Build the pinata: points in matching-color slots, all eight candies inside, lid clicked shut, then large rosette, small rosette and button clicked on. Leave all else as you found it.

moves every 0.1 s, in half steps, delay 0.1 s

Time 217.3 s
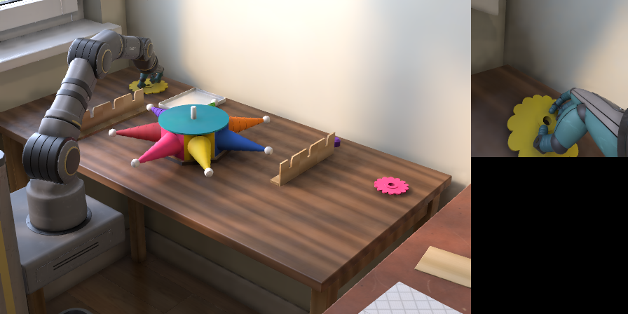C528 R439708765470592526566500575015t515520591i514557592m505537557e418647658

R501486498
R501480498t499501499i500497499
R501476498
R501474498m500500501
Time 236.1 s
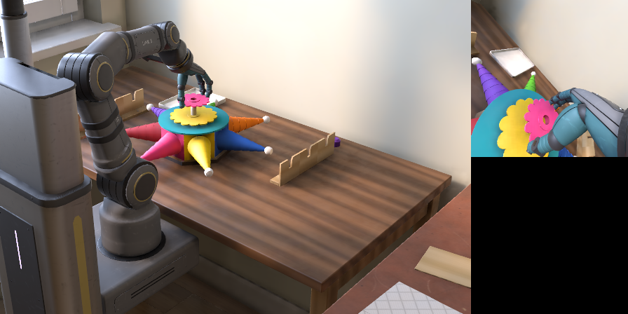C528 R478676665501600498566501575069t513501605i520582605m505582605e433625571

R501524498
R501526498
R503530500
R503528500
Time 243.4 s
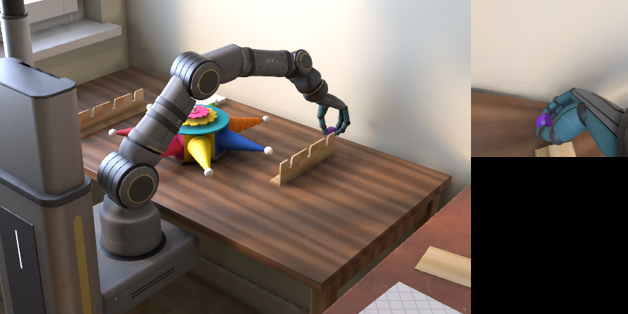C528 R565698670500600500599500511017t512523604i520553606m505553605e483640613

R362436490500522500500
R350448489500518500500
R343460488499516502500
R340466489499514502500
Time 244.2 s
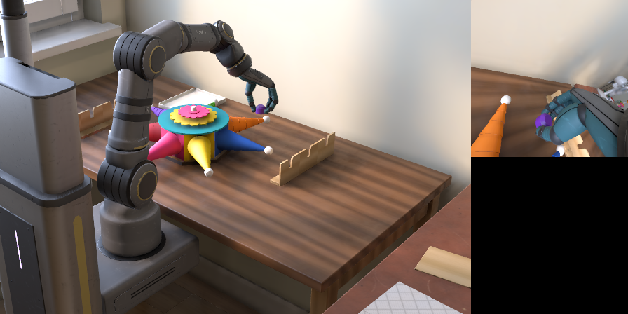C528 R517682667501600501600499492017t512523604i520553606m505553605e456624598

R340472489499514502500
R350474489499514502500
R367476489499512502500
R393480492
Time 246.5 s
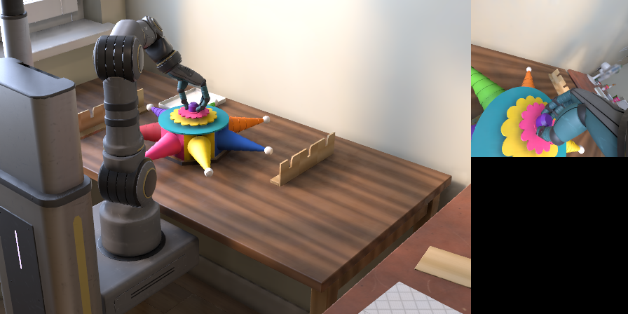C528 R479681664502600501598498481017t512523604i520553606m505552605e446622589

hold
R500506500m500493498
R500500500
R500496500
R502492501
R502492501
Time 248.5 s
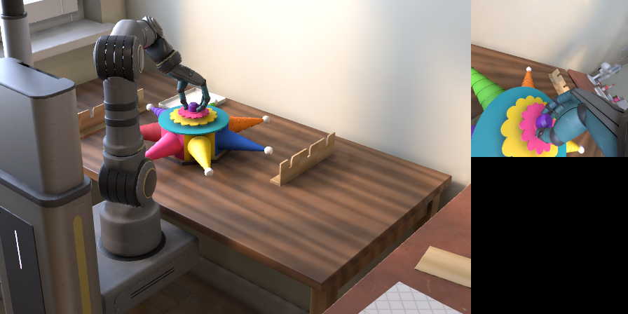C528 R479681664502600501598498481021t512521604i520554606m505554605e446622589

R503476500t500496500i499504500m500504500
R501448498t501490500i500512499m500512500
R496424495t501484500i500518498m500518499
R483410479t501483500i500518499m501518500
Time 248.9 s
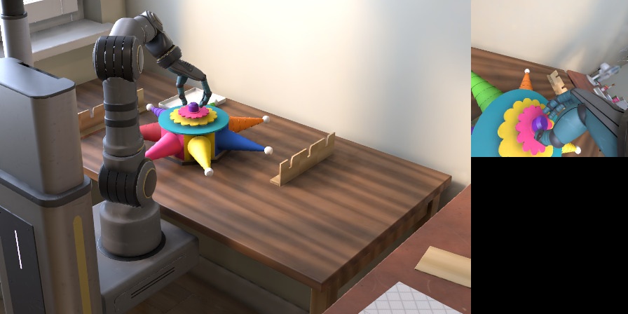C528 R479677664502600501598499481029t512517604i520559606m505559605e446622588

R468410460t500483500i500517500m501517500
R454420442t500484499i500516500m501516500
R447432434500502500500t500488499m500514500
R454452445i500505500
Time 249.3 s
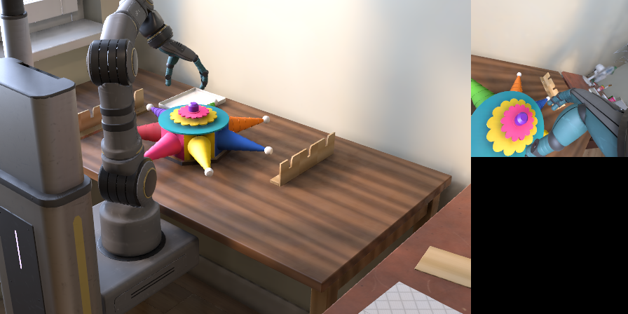C528 R474663659502600501598499481073t512496604i520582605m506581605e444622583

R466468459i500503500
R483482477m500501500
R493492490
hold
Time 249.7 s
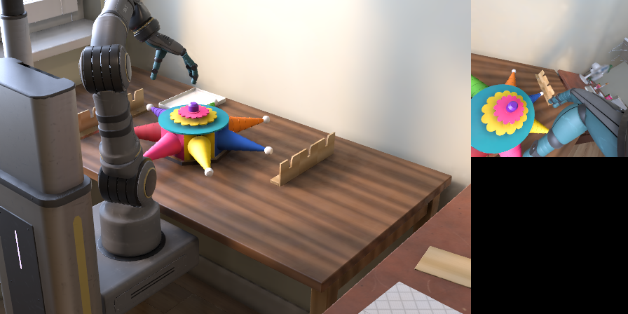C528 R468656651502600501598498480081t512490603i520588605m505590605e442623576

hold
hold
hold
hold
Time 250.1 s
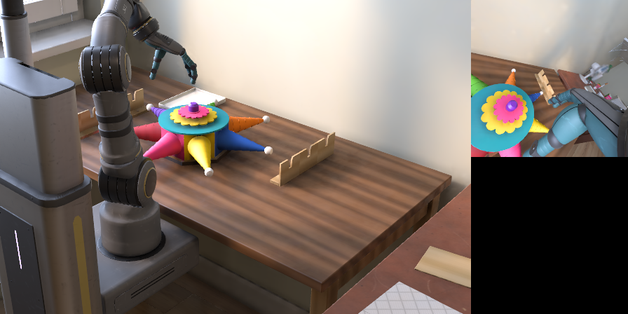C528 R467656651502600501598498480081t512490603i520587605m505590605e442623576

hold
hold
hold
hold
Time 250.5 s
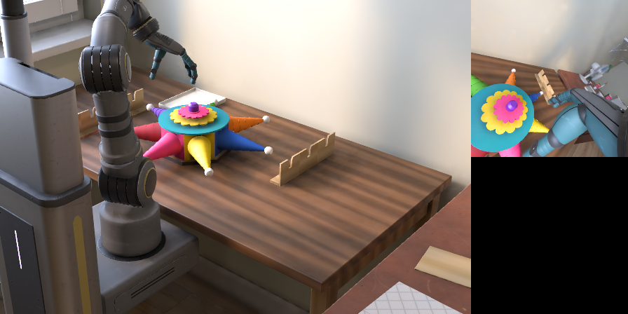C528 R467656651502600501598498480081t512490603i520587605m505590605e442623576

done
